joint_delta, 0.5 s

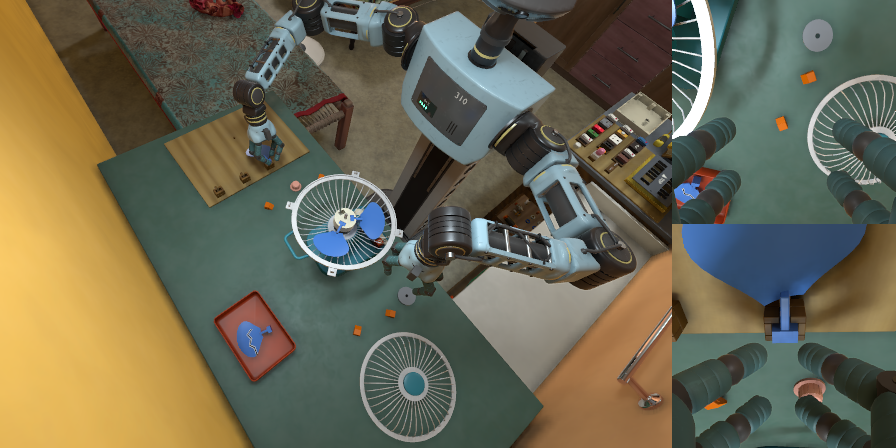R joints 69 67 -88 91 102 -66 -164, 467 -305 74, -1 35 -94, -100 -3 0, 17, tips 19 -17 129, 19 16 129, -19 15 129, -19 -16 129. L joints 103 60 -89 104 99 -100 -28, 463 270 299, 0 0 -100, -29 96 0, 56, tips 19 36 131, 19 -36 131, -19 -36 131, -19 36 131. Torso joints 715. Base. Camera 776 299 971, -34 -28 -89, -79 60 11

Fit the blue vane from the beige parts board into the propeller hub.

R477486495487492527495509t500496502i500505502m500506502r500495502 L500500500500500500500499t500500500i500500500m500499500r500501500 B500500500
